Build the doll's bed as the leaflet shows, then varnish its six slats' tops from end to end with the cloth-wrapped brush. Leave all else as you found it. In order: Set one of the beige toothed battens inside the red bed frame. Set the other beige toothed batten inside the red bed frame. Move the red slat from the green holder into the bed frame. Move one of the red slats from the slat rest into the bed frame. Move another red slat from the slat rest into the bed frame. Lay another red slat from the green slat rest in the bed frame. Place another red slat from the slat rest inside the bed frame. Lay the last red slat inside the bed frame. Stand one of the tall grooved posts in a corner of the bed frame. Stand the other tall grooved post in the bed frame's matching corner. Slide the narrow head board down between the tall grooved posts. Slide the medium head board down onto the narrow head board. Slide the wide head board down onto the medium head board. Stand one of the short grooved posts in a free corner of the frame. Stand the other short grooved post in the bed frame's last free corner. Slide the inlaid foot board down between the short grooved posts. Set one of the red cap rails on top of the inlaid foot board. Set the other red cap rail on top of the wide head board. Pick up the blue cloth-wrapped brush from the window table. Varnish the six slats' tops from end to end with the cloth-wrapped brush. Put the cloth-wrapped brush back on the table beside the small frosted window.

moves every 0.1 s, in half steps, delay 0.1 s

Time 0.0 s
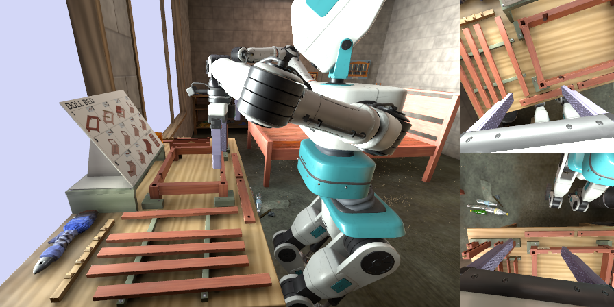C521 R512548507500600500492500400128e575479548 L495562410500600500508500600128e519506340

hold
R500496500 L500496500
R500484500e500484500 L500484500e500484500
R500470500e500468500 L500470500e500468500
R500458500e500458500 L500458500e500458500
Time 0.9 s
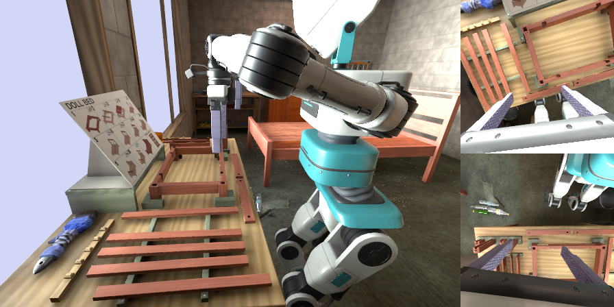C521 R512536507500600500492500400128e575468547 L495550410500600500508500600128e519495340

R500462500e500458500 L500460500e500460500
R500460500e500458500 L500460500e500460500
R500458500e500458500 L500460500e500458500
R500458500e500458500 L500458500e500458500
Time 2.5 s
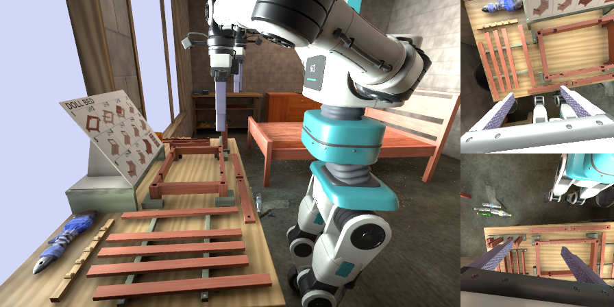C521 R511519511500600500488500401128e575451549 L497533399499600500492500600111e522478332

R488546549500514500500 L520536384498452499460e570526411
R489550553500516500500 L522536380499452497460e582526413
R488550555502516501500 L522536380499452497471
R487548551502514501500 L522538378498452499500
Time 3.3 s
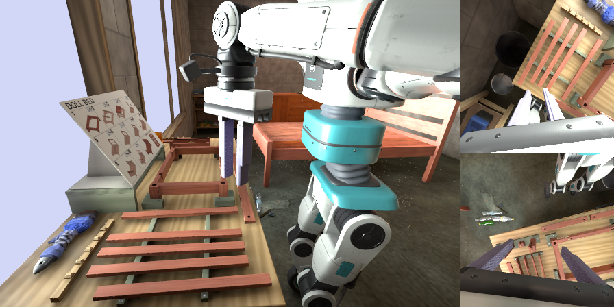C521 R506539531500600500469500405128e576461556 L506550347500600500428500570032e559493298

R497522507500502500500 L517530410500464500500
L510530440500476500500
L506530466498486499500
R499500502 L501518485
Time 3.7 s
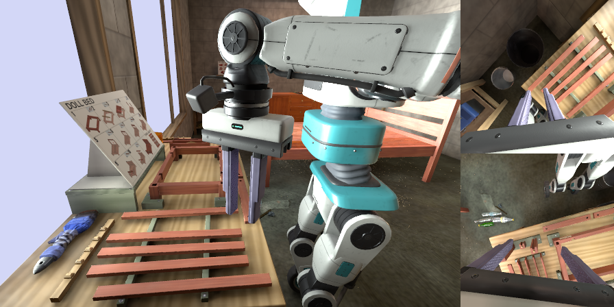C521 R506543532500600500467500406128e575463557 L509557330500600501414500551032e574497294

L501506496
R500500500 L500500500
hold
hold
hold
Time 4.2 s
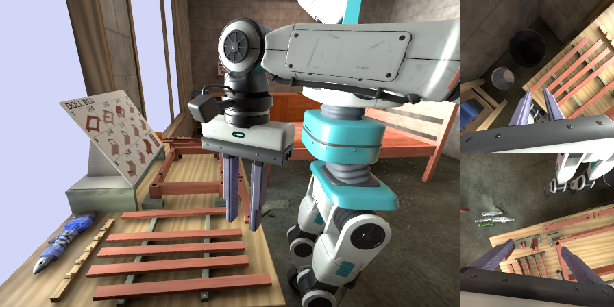C521 R506543533500600500467500405128e576463557 L509558329500600500413500550032e575498294

B496500495
B484500481
R504498501 B470501463
L505496504 B462502453
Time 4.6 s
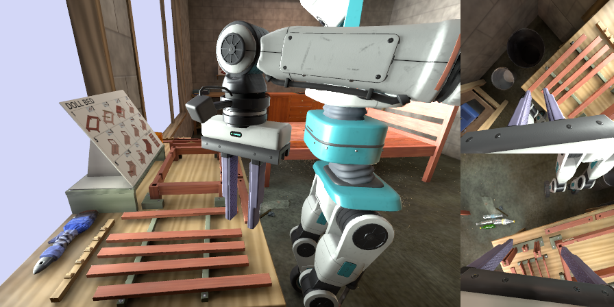C521 R510543534501600500465500406128e581463558 L509559331501600500415501552032e575498295

B463501456
L498502499 B474500470
B490500488
L497504497 B500501498
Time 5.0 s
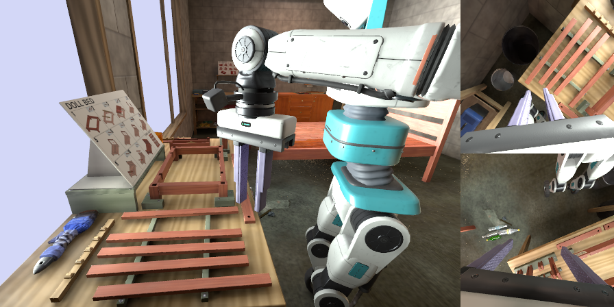C521 R541542544500600500453499411128e612463558 L514558342500600500422500563032e572498297

B501501500
R498500499 L500500500 B499500498
B497500496
B495500495
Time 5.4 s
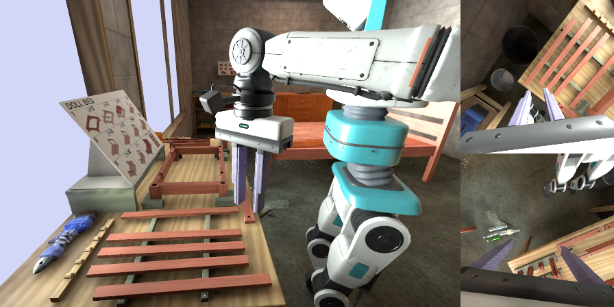C521 R540543543500600500453500412128e613463557 L513558342500600500422500563032e572498297

B494500494
B494500493
B493500491
B493500491
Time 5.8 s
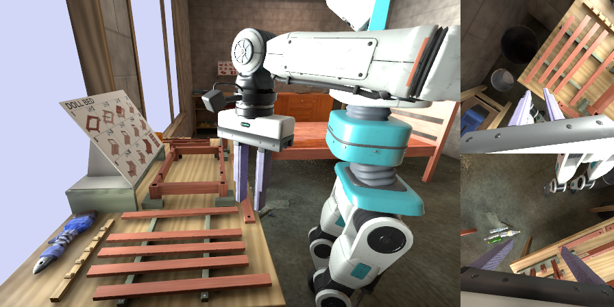C521 R545543544500600500452500412128e617463557 L513558343500600500423500564032e572498298

B492500490
B491500490
B491500489
B491500488
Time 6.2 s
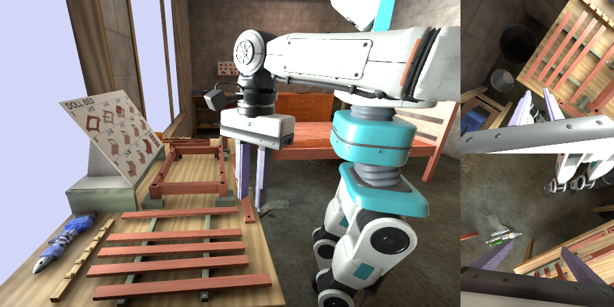C521 R552543546500600500449500414128e625463556 L515558346500600500426500567032e572498298

B490500487
B489500487
B489500488
B490500488
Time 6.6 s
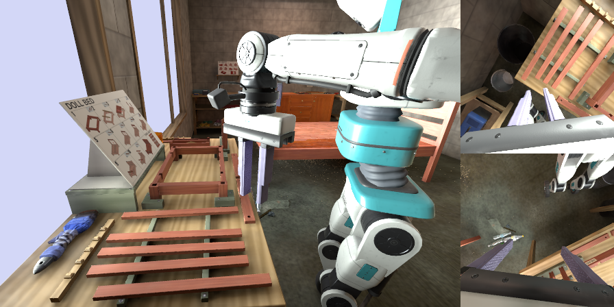C521 R560543547500600500446500416128e634463555 L516558349500600500428500569032e571498299

B490500487
B489500486
B489500487
B490500488
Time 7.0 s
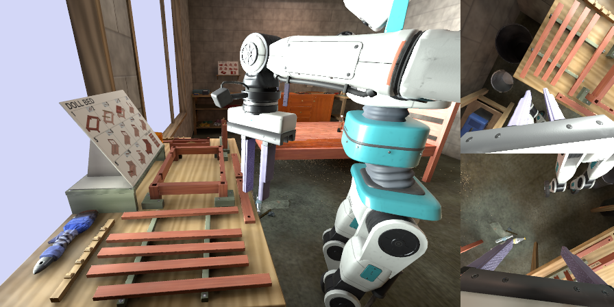C521 R571543549500600500442500418128e644463553 L517558353500600500431500572032e571498300

B490500488
B490501488
B491501488
B491500489
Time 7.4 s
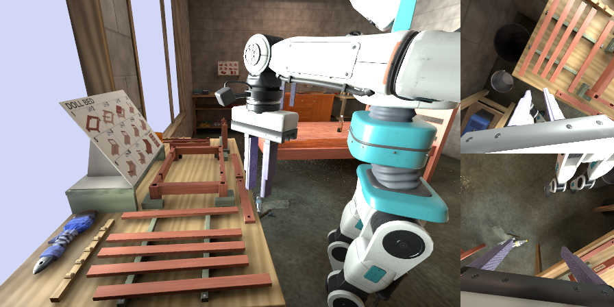C521 R580543549500600500439500421128e653463551 L519558355500600500434500575032e570498301

B492500490
B493500491
B493500492
B494500493
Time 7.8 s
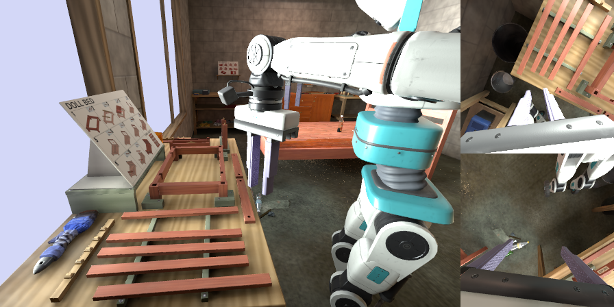C521 R586543550500600500437500422128e660463549 L520558357500600500436500577032e570498302

B495500493
B495500494
B496500495
B497500497
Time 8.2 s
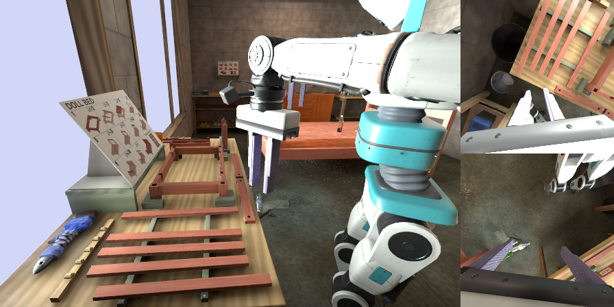C521 R591543550500600500435500424128e665463548 L521558359500600500438500578032e569498302

B498500498
hold
hold
hold
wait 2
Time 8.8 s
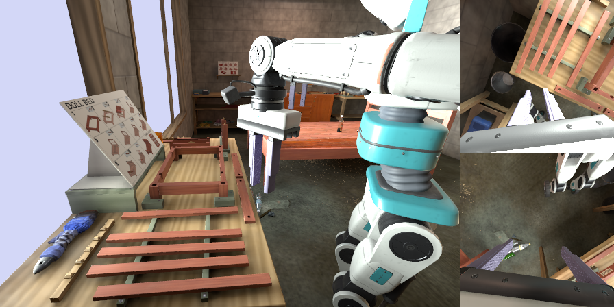C521 R593543550500600500435500424128e667463547 L521558359500600500438500578032e569498302

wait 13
R496490492500498500500 L490490492500492500500
R489482483500494500500 L477482483500480500500
R480484469500490500500 L461490473500466500500
R474494456500486500500 L447502465500456500500
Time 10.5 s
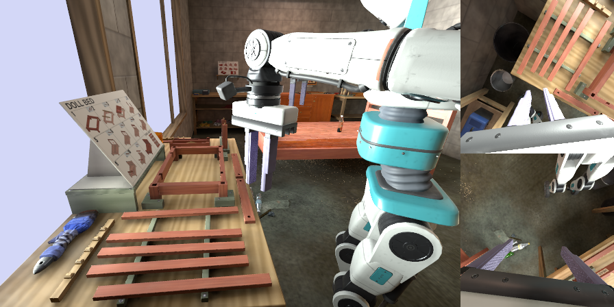C521 R591540547500600500437500422128e666462546 L518556357500600500430500572032e569498303

R467498447500484500500 L437508457500448500500
R464500442500482500500 L434510454500444500500
R468504448500484500500 L440510456499448502500
R475508459500486500500 L449510464499458502500
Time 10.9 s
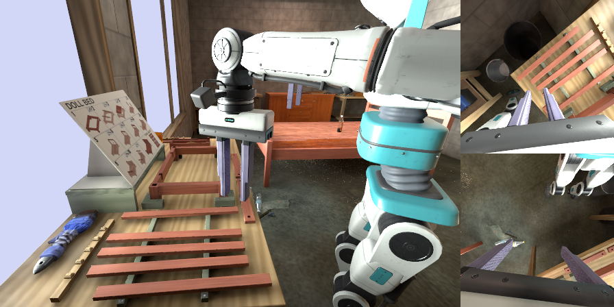C521 R585540537500600500446500416128e658457544 L506557349501600500410501544032e566497305

R485514473499490502500 L464516476499470502500
R492516486 L478522485499482502500
R495510496 L490516492499492502500
R498504499
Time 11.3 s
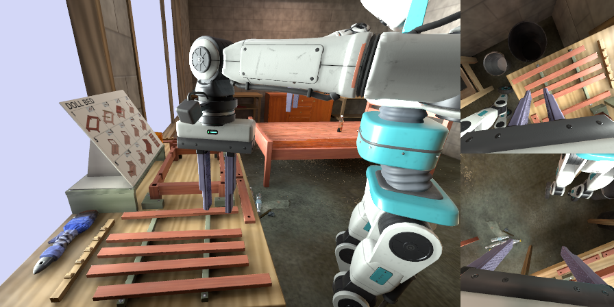C521 R581543531500600500452500412128e653456543 L497561343500600500402500520032e563497307

hold
hold
B503500498
B512500491
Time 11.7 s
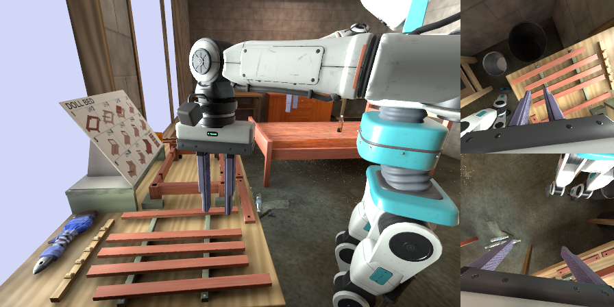C521 R581543531500600500452500412128e652456543 L497562343500600500402500520032e563497306

B526500481
B539499471
R497504503 L495502507 B549498464
R501502503 B557498459
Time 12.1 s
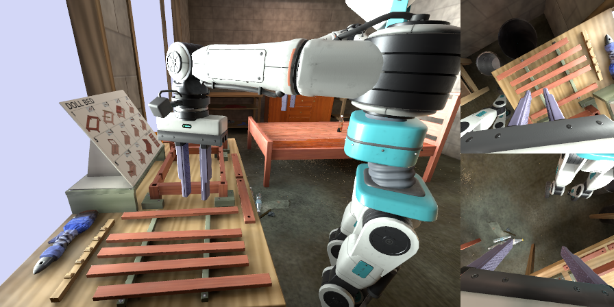C521 R577543541500600500447500415128e650456547 L481562358500600500403500526032e549497315

L499500502 B561498455
B562497454
B559497456
L502498501 B554498460
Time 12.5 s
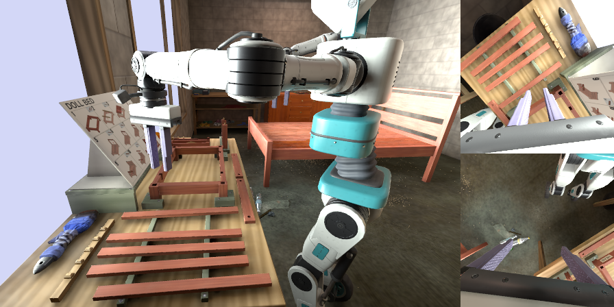C521 R572543559500600500437500422128e645456558 L455562390500600500407500537032e513497343

B546499466
B535499474
B522499483
R501498498 L504498495 B510500493
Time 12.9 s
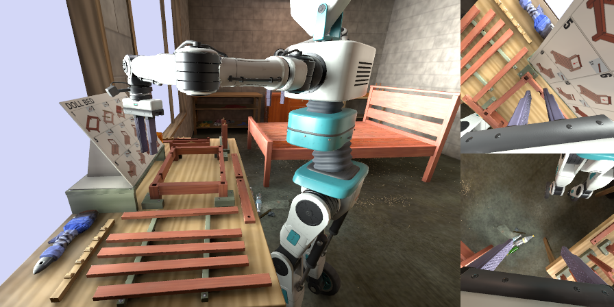C521 R569543578500600500429500430128e641456567 L433562423500600500412500548032e487497367

B504500505
B506500519
B513500532
R496502500 L498502499 B520501545
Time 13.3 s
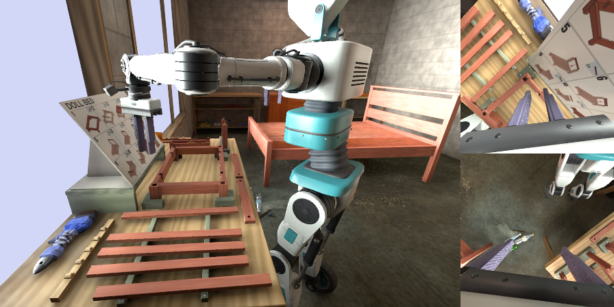C521 R563543579500600500431500428128e637456571 L433561420500600500411500545032e486497368

R496502500498498499500 B524501555
L499502497500498500500 B528502564
L501500498 B530502569
R498500499 B531502572
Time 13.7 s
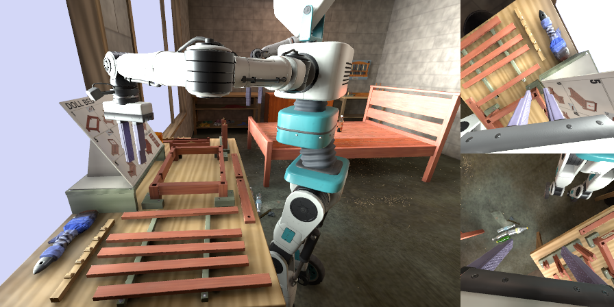C521 R537543578500600499443499418128e610456582 L432561401500600500405500531032e493497357

B531502573
B530502570
B527502565
B524501557
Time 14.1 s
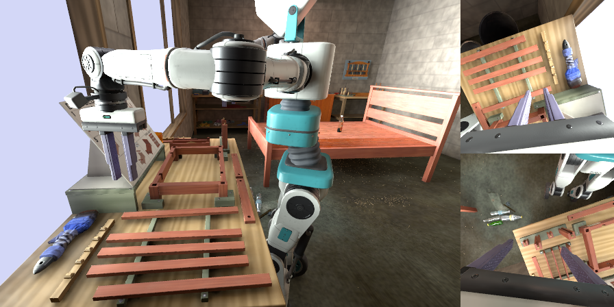C521 R500543570500600499462500407128e570456589 L436562374500600500400500509032e506497345

B520501547
B514501534
R502500501 L499500502 B508500521
R504498501 L499498502
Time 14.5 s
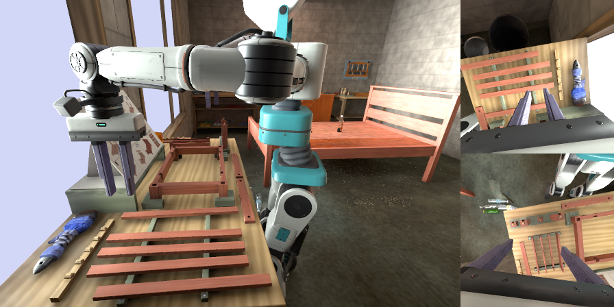C521 R475543559501600500477500403128e543456589 L443562356500600500400500493032e516497338

hold
R503500503 L499498502
hold
hold
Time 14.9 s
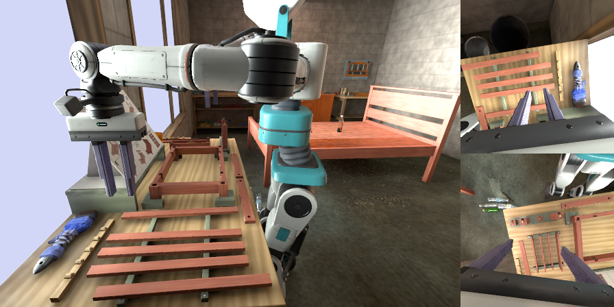C521 R475543559500600500478500403128e541456590 L443561356500600500400500493032e516497338

hold
L498500499
L487504495
L473514488
L456538479
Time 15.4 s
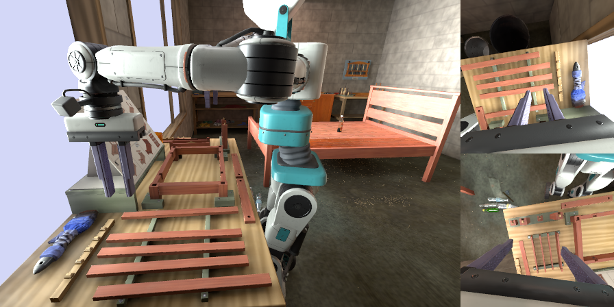C521 R475543559500600499478500403128e541456590 L443561356500600500400500493032e515497338

L441562474500502500500
L432578470
L428584469
L434578471
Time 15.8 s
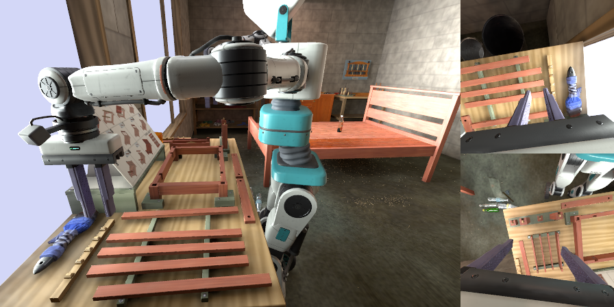C521 R475543559500600500478500403128e541456590 L430574350500600500400500493032e504499344

L445568475497502501500
L464554482
L480540490
L491522496
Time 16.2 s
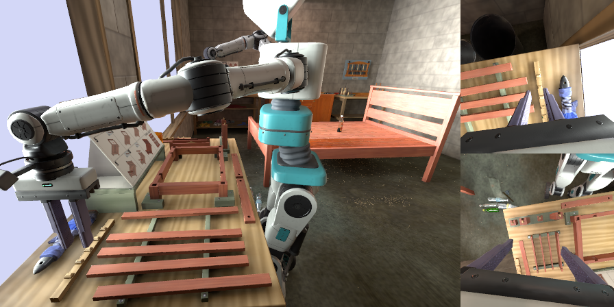C521 R475543559500600500478500403128e541456590 L419589345501600500400501494032e491505354

hold
hold
hold
hold
hold
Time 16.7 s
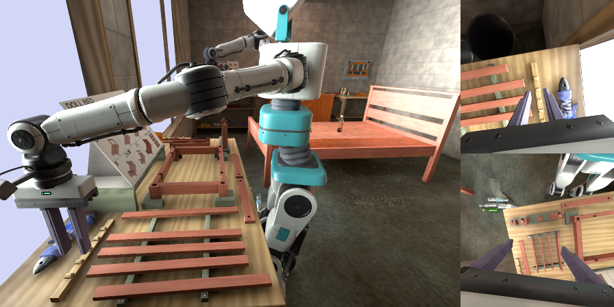C521 R475543559500600499478500403128e541456590 L418592345500600499400500494032e490506355

hold
L498524499502500501500
L498548499
L497554501
L499544502
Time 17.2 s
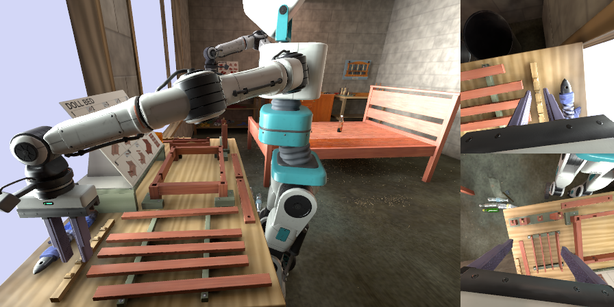C521 R475543559500600500478500403128e541456590 L417598345500600500400500494032e489509357

L500526500
hold
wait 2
L500500500500500500467
hold
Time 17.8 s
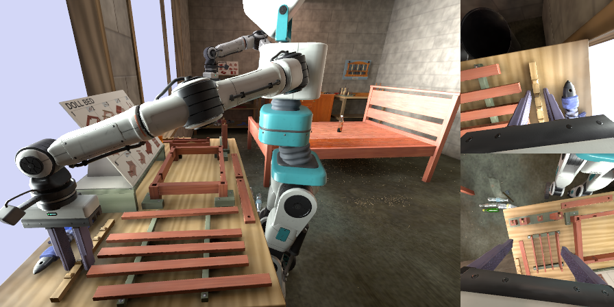C521 R475543559500600499478500403128e541456590 L417603345500600500400500494032e487512359

hold
hold
hold
hold
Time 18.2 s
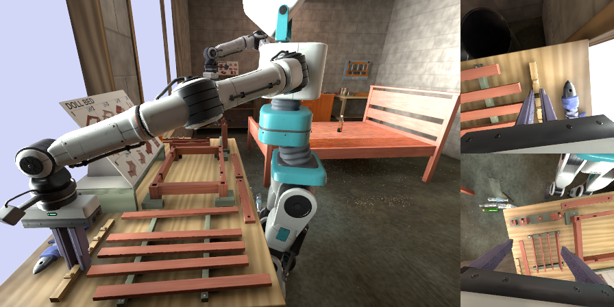C521 R475543559500600499478500403128e541456590 L417603344500600500400500494015e487512359

L500486500
L500466500
L507448509500508500500
L520436527500522500500
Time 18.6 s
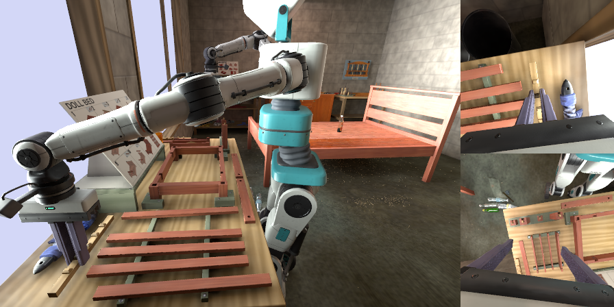C521 R475543559500600499478500403128e541456590 L417598345500600500400500495015e488510357

L534444545500534500500
L544464559500546500500
L551480570503554499500
L555484576503558499500e533480474
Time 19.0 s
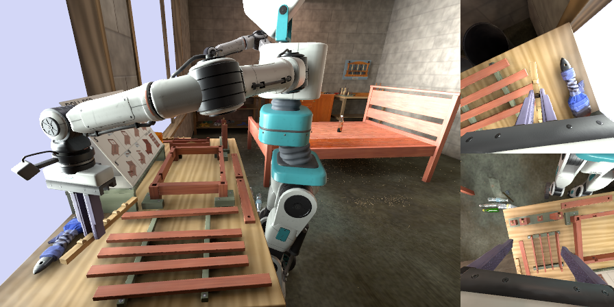C521 R475543559500600499478499403128e541456590 L425588355499600499403499524015e498504348

L556484579501560498500e529482481
L558484579501560498500e525494486
L557486581501560496500
L555486581503560497500
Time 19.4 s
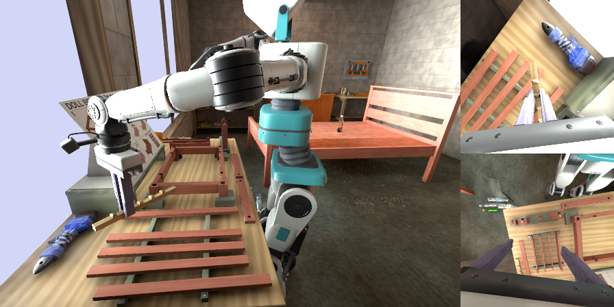C521 R475543559500600499478500403128e541456590 L438584372499600500423500564015e505501343

L555486587503560499500
L554484595501560498500
L551486604501556498500
L542488610501548498500
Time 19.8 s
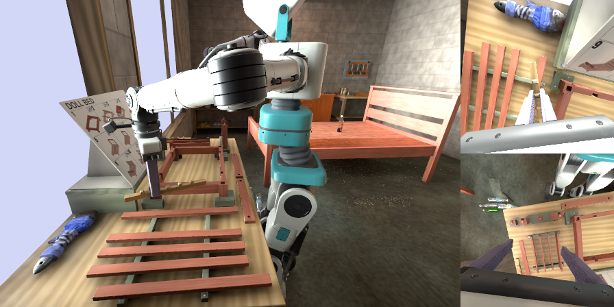C521 R475543559500600500478500403128e541456590 L450581392500600500459500591015e506501343

L534492613501540498500e444496535
L522496617501528498500e430496551
L514498612502518501500e432500556
L510500598502514501500
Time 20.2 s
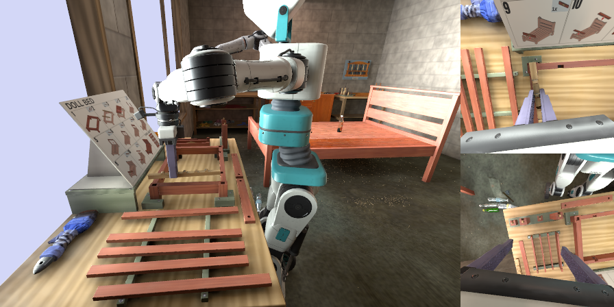C521 R475543559500600500478500403128e541456590 L456579417501600500485500599015e494500351

L504506574502510501500
L502518546
L502518524503502499500
hold
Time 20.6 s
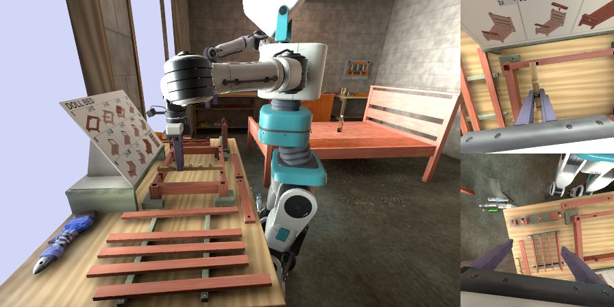C521 R475543559500600500478500403128e541456590 L457582431500600500491500600015e484502361

L500502500
hold
L500500500
hold
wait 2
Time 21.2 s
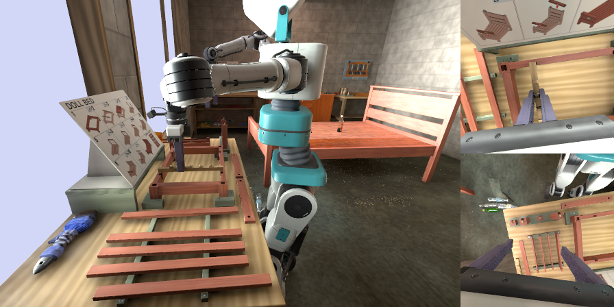C521 R475543559500600499478500403128e541456590 L457582432501600501492499600015e483502362

L500508500497500501500
L499516502
L499518502
L500516500
L500520500
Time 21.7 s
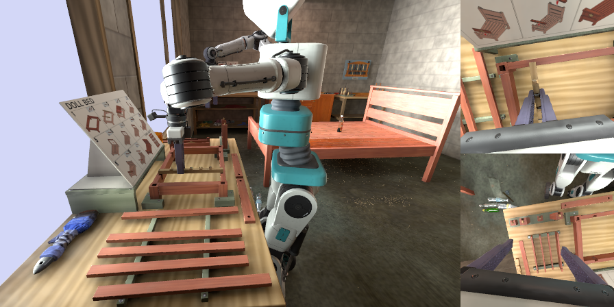C521 R475543559500600499478499403128e541456590 L457585432500600500492500600015e483503363

L500524500
L500524500
L500522500
L500514500
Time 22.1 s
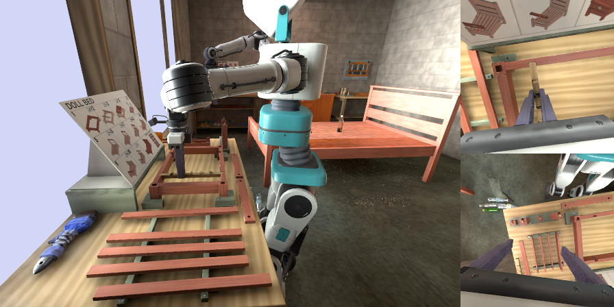C521 R475543559500600499478500403128e541456590 L457590432500600500492500600015e482506363

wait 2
R500500500500500500460 L500504500500500500513
R500500500500500500460
R500500500500500500460
hold
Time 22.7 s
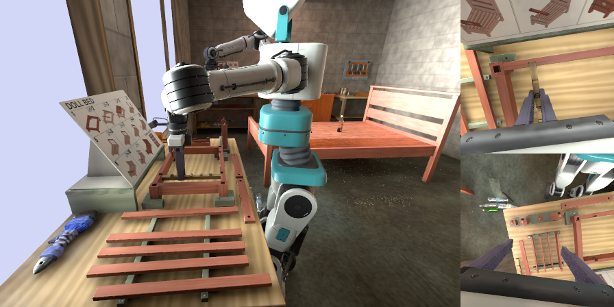C521 R475543559500600499478500403128e541456590 L457591432500600500492500600015e482506363

L500502500
R500500500500500500460
R500500500500500500460
R500500500500500500460
